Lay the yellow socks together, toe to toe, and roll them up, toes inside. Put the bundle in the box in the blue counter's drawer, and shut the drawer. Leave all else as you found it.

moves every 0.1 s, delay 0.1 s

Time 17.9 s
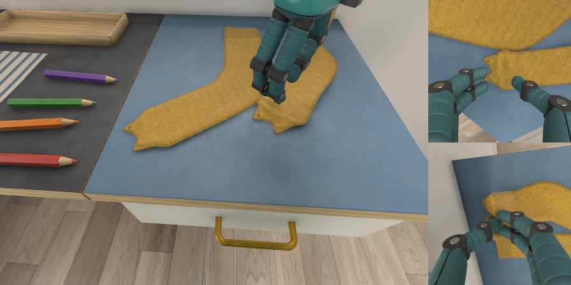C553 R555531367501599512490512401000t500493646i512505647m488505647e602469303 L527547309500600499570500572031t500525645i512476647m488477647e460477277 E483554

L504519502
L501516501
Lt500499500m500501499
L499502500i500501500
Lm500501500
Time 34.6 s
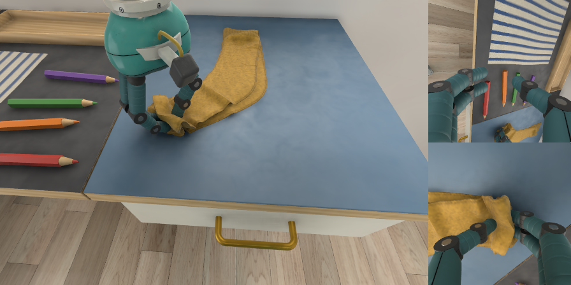C553 R485556306500600501421501439012t500487644i512515646m488517646e559492306 L406530281499588547498453588032t500525645i512476646m488476646e369450195 E483554

R497503498502503498500t500481502i500516501m500514501
R497503498501503498500t500481501i500516500m500514500
R497503498501503498500t500484501i500515501
R497503498500503499500t500488500i500513501m500506500
R497502498500502500500t500492500i500512501m500505500
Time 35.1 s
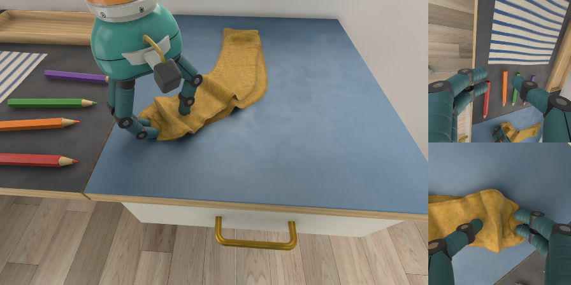C553 R483556305504600503418505443045t500467645i512528645m488530646e555492306 L406530281499588547498453588032t500525645i512476646m488476646e369451195 E483554

R496502498500502500500i500511501
R496502497500503500500t500498500m500503500
R496502498500503500500t500497500
R496502498500503500500t500505500i500497501m500496500
R496502498500503500500t500512499i500491500m500490499
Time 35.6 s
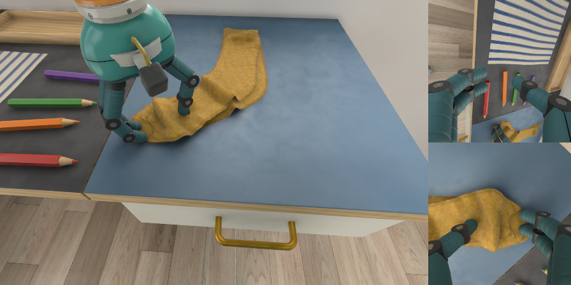C553 R481556304504600503416505447057t500461645i512535645m488534646e554493306 L406530281499588547498453588032t500525645i512476646m488476646e369450195 E483554

Rt500517497i500488499m500487498
Rt500515497i500489499m500488498
Rt500509498i500491499m500492499
R500501500t500503500i500495500m500496500
Rt500499502i500498501m500499501
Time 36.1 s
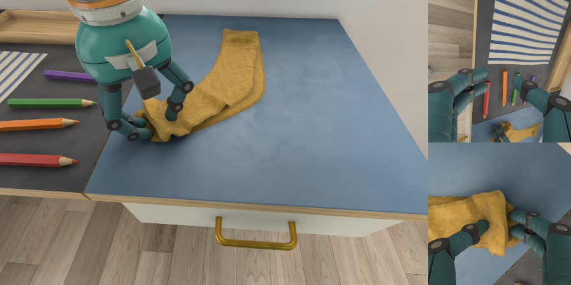C553 R481556304504600503414505448025t500478642i512521644m488520644e553493305 L406530281499588547498453588032t500525645i512476646m488476646e369450195 E483554

hold
Rt500498501i500501501
R500500500t500498501i500501501m500500501
R500497500500501500500t500496501i500504501m500503501
R499494500t500491501i500510501m500510501
R496493500500501499500t500489501i500514501m500513501
R493494500501501498500t500491501m500512501
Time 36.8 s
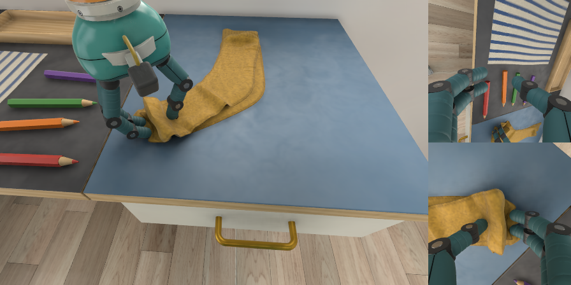C553 R480555304504600503414505449032t500474645i512523646m488523646e552493306 L406530281499588547498453588032t500525645i512476646m488476646e369450195 E483554

R493498500502501497500m500507500
R495502500502500497500
R497505499502500497500t500499500
R499505499
hold
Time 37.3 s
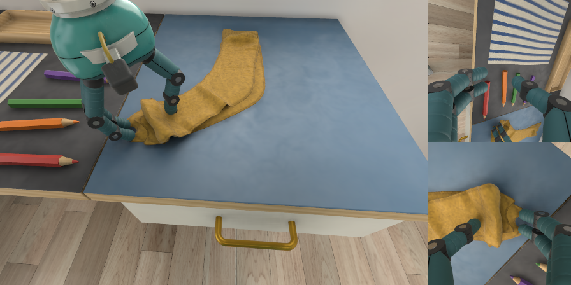C553 R478554303509599505414510450052t500465646i512534647m488534647e547492305 L406530281499588547498453588032t500525645i512476646m488476646e369450195 E483554

hold
hold
R498500499500500499500t500496500i500504500m500504500
R495499497
R495499497i500504500m500504500
R497500498
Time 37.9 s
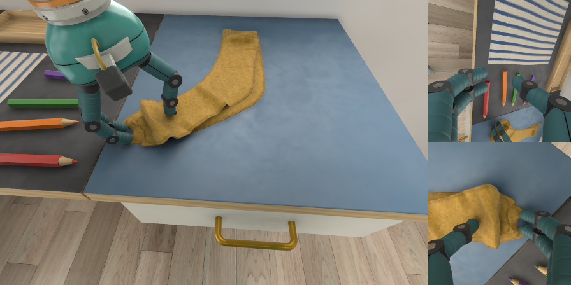C553 R477555303510599506414512450057t500462646i512536647m488536647e545492304 L406530281499588547498453588032t500525645i512476646m488476646e369450195 E483554

R499503499
R500506500
R500507500
Ri500502501
R501504501
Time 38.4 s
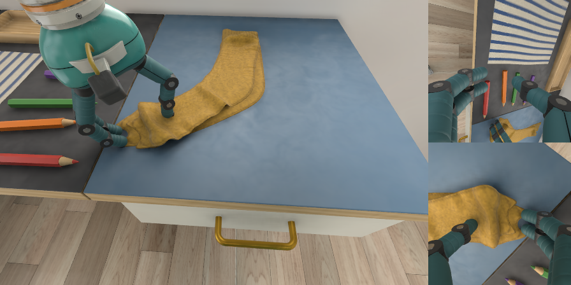C553 R476555302509599505414511450059t500461646i512536646m488537646e544492304 L406530281499588547498453588032t500525645i512476646m488476646e369451195 E483554

R501502501i500504502
Rm500502501
hold
Ri500505501m500501500
hold
Ri500505501
R501503500t500505500i500496501m500495500
R502502501i500495500
R503502502t500505500
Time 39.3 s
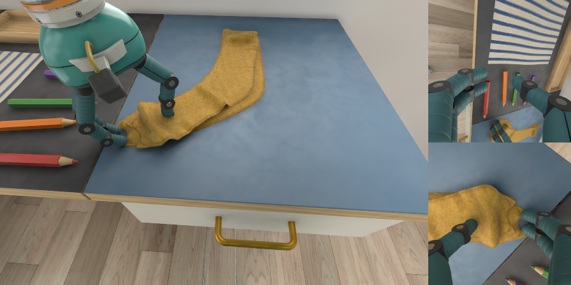C553 R476555302510599505414511450059t500461646i512537646m488538647e544492304 L406530281499588547498453588032t500525645i512476646m488476646e369450195 E483554

R504501502t500505500i500495500m500495500
R504501502t500505500i500495500m500495500
R503501502t500505500m500495500
R503501502t500505500i500495500m500495500
R503501502t500506500i500495501m500495500
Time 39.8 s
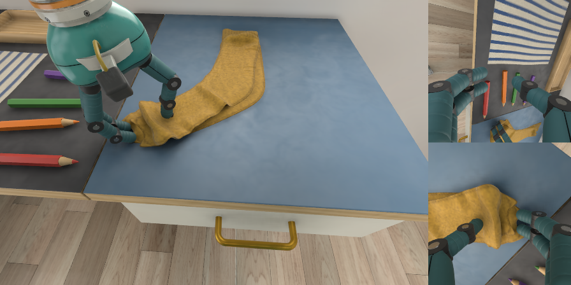C553 R477555303510599506414511450044t500469646i512530646m488531647e545492305 L406530281499588547498453588032t500525645i512476646m488476646e369450195 E483554

R503501502t500506500m500494500
R503501501t500506500i500495500m500494500
R503501501t500506500i500495500m500494500
R503501502t500506500i500495500m500494500
R503501502t500506500i500495500m500494500
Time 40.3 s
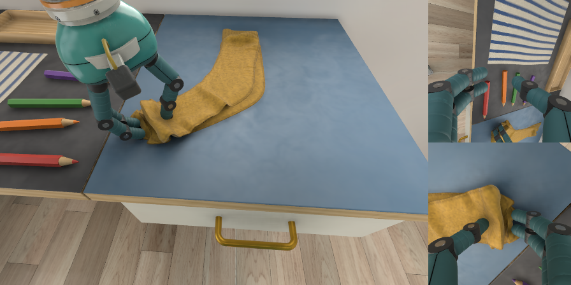C553 R479555304510599506414512450028t500478646i512523647m488523647e547492305 L406530281499588547498453588032t500525645i512476646m488476646e369450195 E483554

R503500501t500506500i500495500m500494500
R503500501t500506500i500495500m500494500
R502500502t500506500i500495500m500494500
R502500502t500506500i500495500m500494500
R503501502t500506500i500495500m500494500
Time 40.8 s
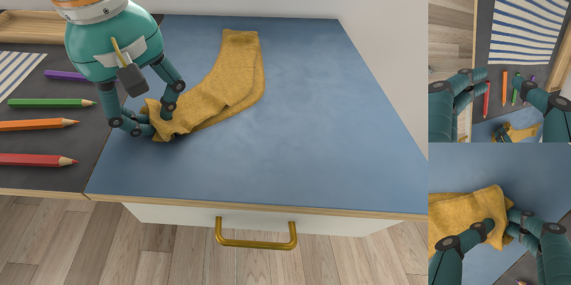C553 R480555305510599506414512450013t500486646i512516647m488515647e548492305 L406530281499588547498453588032t500525645i512476646m488476646e369450195 E483554

R503502502t500506499i500495500m500494499
R503502502t500507499i500494500m500493499
R503502501t500507499i500494500m500493499
R503502501t500502499i500494499m500493499
R503502501i500496499m500497499
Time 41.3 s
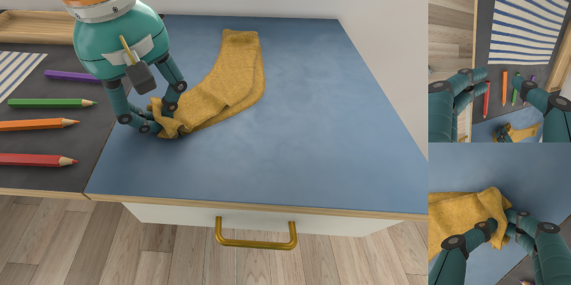C553 R482555306510599506414512450004t500490647i512512648m488512648e550492306 L406530281499588547498453588032t500525645i512476646m488476646e369450195 E483554

R502502501t500509496i500493497m500492496
Rt500516493i500490495m500488494
Rt500520491i500486494m500484493
Rm500485494
hold
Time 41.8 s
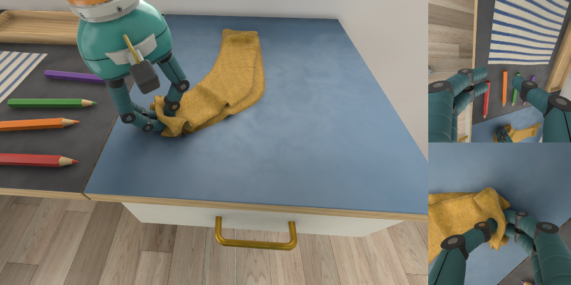C553 R482555306510599506414512450002t500491646i512510647m488510648e551492306 L406530281499588547498453588032t500525645i512476646m488476646e369450195 E483554

hold
R501493501497500506500
R503485502494500511500
R506483504491500515500
R508485504489500518500
R509488505488500520500
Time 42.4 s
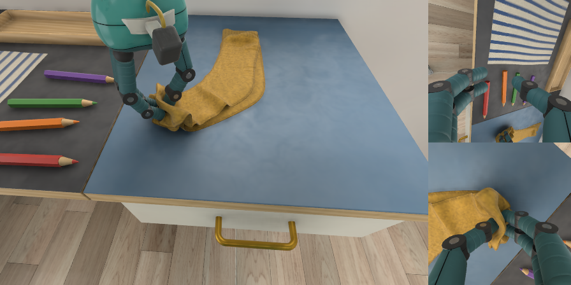C553 R484550307493600496414492450001t500492646i512509647m488510648e560492307 L406530281499588547498453588032t500525645i512476646m488476646e369450195 E483554

R510491506488500520500
R512495507489500519500
R514498508489500519500
R517502510488500519500
R520506512489500519500
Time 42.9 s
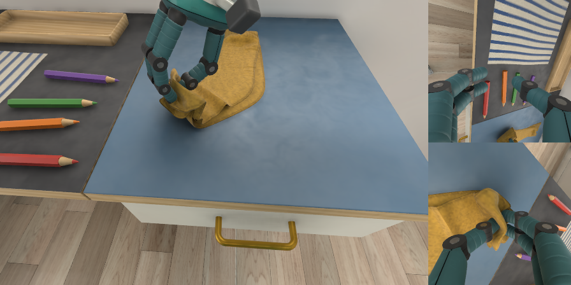C553 R490546310458588476424452456000t500493646i512510647m488511648e583497302 L406530281499588547498453588032t500525645i512476646m488476646e369450195 E483554

R522511514491500515500
R521514513494500510500
R513510508497500505500
hold
hold
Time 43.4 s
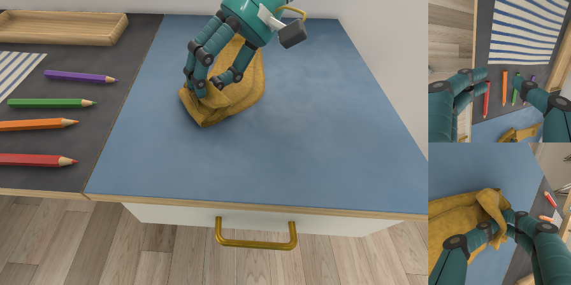C553 R498550315442574466436433463000t500493646i512510647m488511648e594504294 L406530281499588547498453588032t500525645i512476646m488476646e369450195 E483554

hold
hold
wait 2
R499499499503500496500t500515492i500488494m500485493
R497498498505500492500t500505496i500496497m500494496
R496497498507500488500t500490499i500507499m500506498
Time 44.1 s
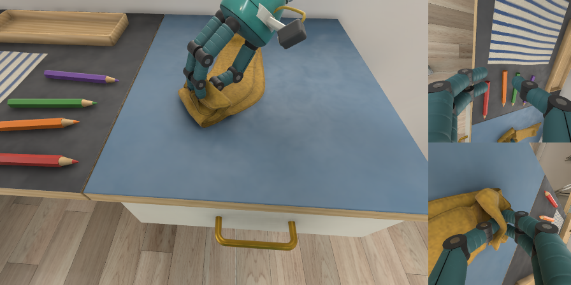C553 R498550315444576468435435462000t500493646i512510647m488511648e594503294 L406530281499588547498453588032t500525645i512476646m488476646e369450195 E483554

R497497498508500486500t500483500i500514500m500513499
R497497498508500485500t500482500i500515500m500514499
R497498498509500485500t500487501i500510501
R497499498509500484500t500495500i500504500m500504500
R497500498509500484500
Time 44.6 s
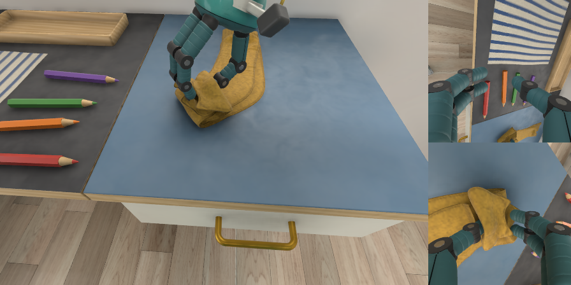C553 R497549314465591480421459454031t500475645i512523646m488523646e588496301 L406530281499588547498453588032t500525645i512476646m488476646e369450195 E483554

R497501498509500485500t500501500
R498501499509500486500
R499500500508500487500
R501500501506500489500
R507501504504500492500
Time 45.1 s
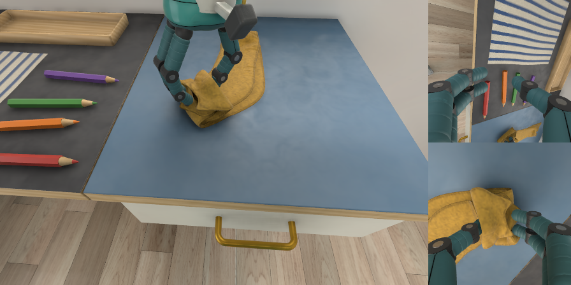C553 R496550314491600496414490450032t500475645i512524646m488524646e575492306 L406530281499588547498453588032t500525645i512476646m488476646e369450195 E483554

R512501506503500495500
R516500509
R517500510
R517500510
R517500510
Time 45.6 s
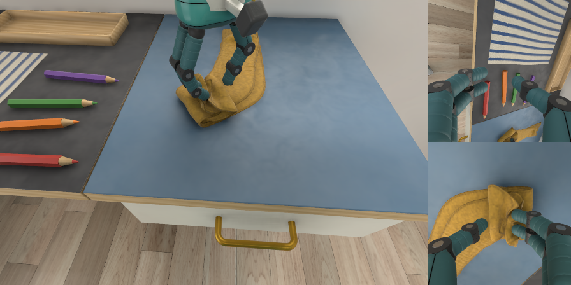C553 R503550318499600500413500450032t500475645i512524646m488524646e577489307 L406530281499588547498453588032t500525645i512476646m488476646e369450195 E483554

R516498509
R513496507500500499500
R507490505502500497500
R500484501504500494500
R488482493505500492500
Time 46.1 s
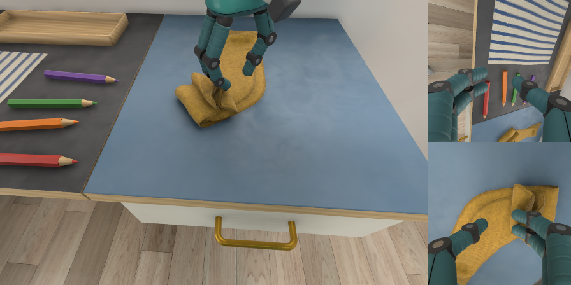C553 R510548322501600501413502450032t500475645i512524646m488524646e582487306 L406530281499588547498453588032t500525645i512476646m488476646e369450195 E483554

R476484486505500490500
R469488482505500490500
R468490481505500491500e452487506
R473493483504500493500e459481505
R480495488503500495500e469481503
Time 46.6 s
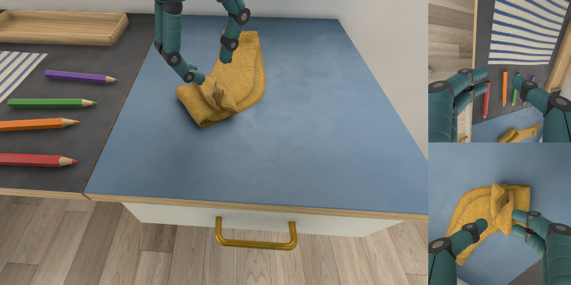C553 R499540315518598510415520451032t500475645i512524646m488524646e563482310 L406530281499588547498453588032t500525645i512476646m488476646e369450195 E483554

R490498494e483489501
R497499498501500500500
R500500500
hold
R499502500500500499500
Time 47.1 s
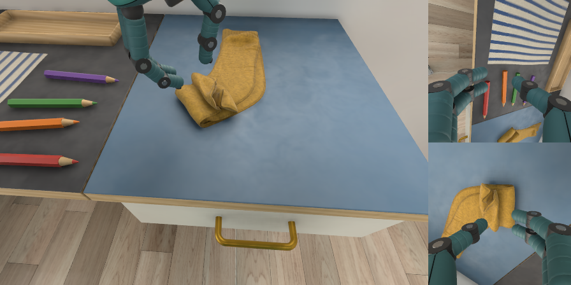C553 R493539312522597514416526452032t500475645i512524646m488524646e554477311 L406530281499588547498453588032t500525645i512476646m488476646e369450195 E483554

R496513499501500497500
R493524499503500495500
R494528499503500495500
R497525500502500496500
R502521502
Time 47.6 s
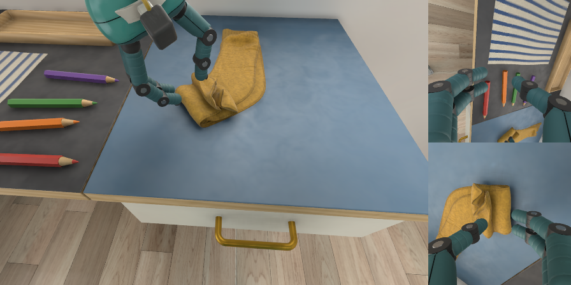C553 R491547312528595516418532453032t500475645i512524646m488524646e548481309 L406530281499588547498453588032t500525645i512476646m488476646e369450195 E483554

R504517502501500500500
R503510502
hold
hold
hold
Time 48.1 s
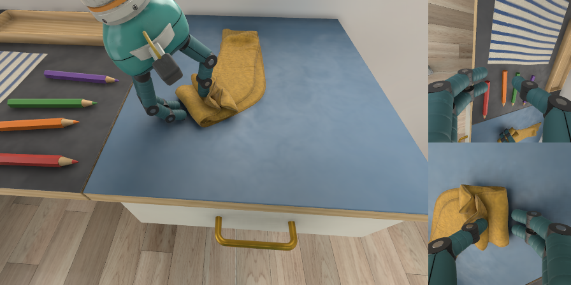C553 R492554313529594517418534453032t500475645i512524646m488524646e548484308 L406530281499588547498453588032t500525645i512476646m488476646e369450195 E483554

R501501500t500505500i500495500m500495500
hold
R501501501m500495500
R501501501t500505500i500495500m500495500
R501502501t500505500i500495500m500495500
Ri500495500m500495500
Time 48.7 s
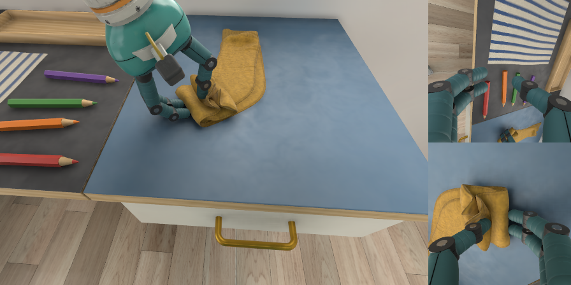C553 R493555313529594517418534453022t500480645i512519646m488519647e548484308 L406530281499588547498453588032t500525645i512476646m488476646e369450195 E483554

R501501500t500505500i500495500m500495500
R501501500t500505500i500495500m500495500
R501502501t500505500i500495500m500495500
R501502501t500505500i500495500m500495500
R502502501t500506500i500495500m500494500
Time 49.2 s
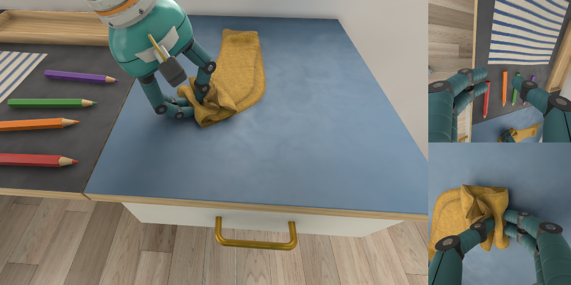C553 R493555313529594517418534453010t500486646i512513647m488513647e548485308 L406530281499588547498453588032t500525645i512476646m488476646e369450195 E483554

R503501501499500501500t500507500i500494500m500494500
R504496502497499504500t500501499i500494499m500494499
R506491504495499508500i500493499m500493499
R509486506492500513500i500493499m500493499
R511483507490499516500i500494499m500493499
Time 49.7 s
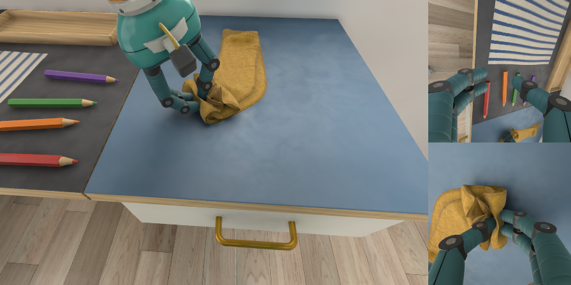C553 R495553314524596514417527451003t500487647i512508647m488507647e554484309 L406530281499588547498453588032t500525645i512476646m488476646e369450195 E483554

R513484509490498517500t500503499i500498499m500498499
R514487510490497517500t500510496i500494497m500494497
R515491511489497516500t500515494i500490495m500491495
R515493511489496516500t500518492i500487494m500487494
R516496511489496516500
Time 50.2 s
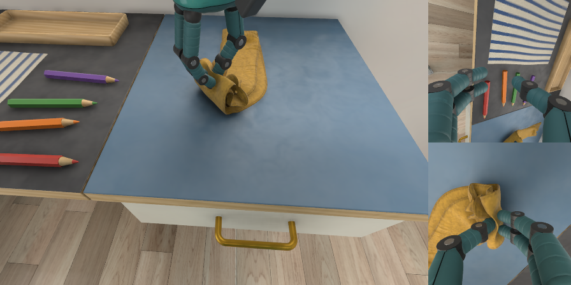C553 R501546318493600496416492446001t500487646i512505647m488505647e578482309 L406530281499588547498453588032t500525645i512476646m488476646e369450195 E483554

R515499511488497516500
R515502511488497516500
R515504511489496516500
R516506511489496516500
R516508512489497515500
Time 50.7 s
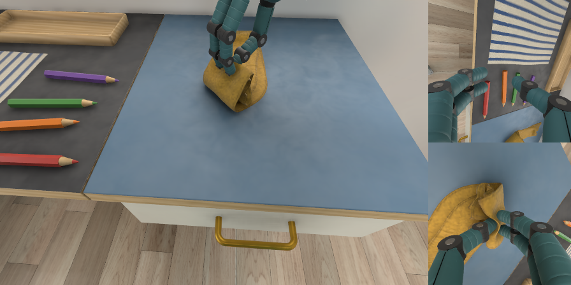C553 R509545324465590474428457446000t500488646i512504647m488505647e594486303 L406530281499588547498453588032t500525645i512476646m488476646e369450195 E483554

R517511512490497512500
R515513511493497509500
R509509507496498505500
hold
hold
